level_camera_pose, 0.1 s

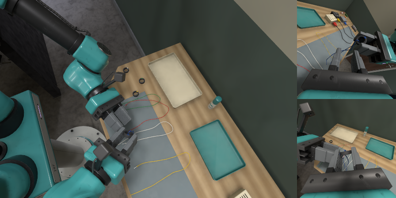R -61 439 66, 52 37 77, 85 -14 -51, 28. L -84 470 114, 64 23 -73, -52 -57 -64, 30. Camera 686, -1 93 37, 100 1 0
R485610266552537577585486449028 L479617278564523427448443436030

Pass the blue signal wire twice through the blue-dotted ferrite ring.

R485610266552537577585486449000 L476624277571523433445459427030
